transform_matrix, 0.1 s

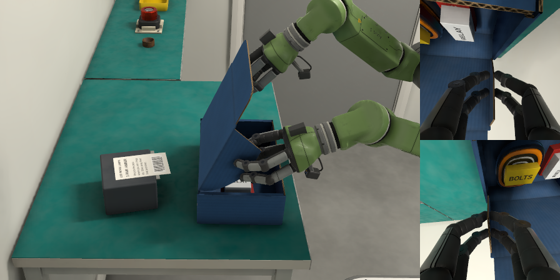R 552 -150 185, 70 -3 -72, 8 100 4, 0, tips 18 -8 146, 18 4 145, -18 6 146, -18 -6 145. L 557 95 142, 93 6 -35, -8 100 -3, 6, tips 19 14 147, 18 -8 147, -18 -8 147, -18 13 147. Base. Camera 637 880 749, -1 -82 -57, -100 0 2
right matrix: -0.714 0.079 0.695 0.552 0.084 0.996 -0.027 -0.150 -0.695 0.038 -0.718 0.185; gripper: 0.000; thumb: 0.018 -0.008 0.146; index: 0.018 0.004 0.145; middle: -0.018 0.006 0.146; ring: -0.018 -0.006 0.145
left matrix: -0.351 -0.075 0.934 0.557 -0.056 0.997 0.059 0.095 -0.935 -0.031 -0.354 0.142; gripper: 0.006; thumb: 0.019 0.014 0.147; index: 0.018 -0.008 0.147; middle: -0.018 -0.008 0.147; ring: -0.018 0.013 0.147
base: 0.000 0.000 0.000

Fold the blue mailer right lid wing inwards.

right matrix: -0.649 0.032 0.760 0.542 0.038 0.999 -0.010 -0.150 -0.760 0.022 -0.650 0.174; thumb: 0.018 0.019 0.129; index: 0.018 -0.028 0.122; middle: -0.018 -0.032 0.118; ring: -0.018 0.029 0.120
left matrix: -0.258 -0.038 0.965 0.552 -0.030 0.999 0.031 0.099 -0.966 -0.021 -0.259 0.134; gripper: 0.000; thumb: 0.019 0.002 0.142; index: 0.018 0.006 0.140; middle: -0.018 0.006 0.140; ring: -0.018 -0.003 0.140
